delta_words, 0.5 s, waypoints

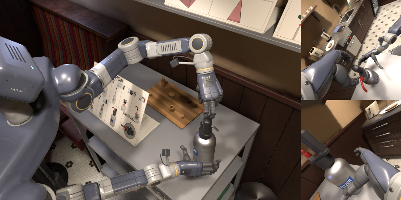R 114 909 556, 48 31 82, 86 0 -51, 96, tips 14 -35 108, 21 127 109, 4 122 114, -12 126 109, -29 119 90. L 126 686 609, 0 100 0, -18 0 98, 63, tips 16 -7 124, 24 -86 125, 6 -86 125, -10 -41 61, -21 -40 56. Base. Camera 1902, -8 71 70, 99 11 0

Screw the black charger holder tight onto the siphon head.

R right 18 up 30 near 73 tipaway 0t501500500i500501499m500506495r500503497l499504495 L left 30 up 6 away 47 ccw 18 open 1t499500500i500500500m501500500r500500503l500500503 B500500500
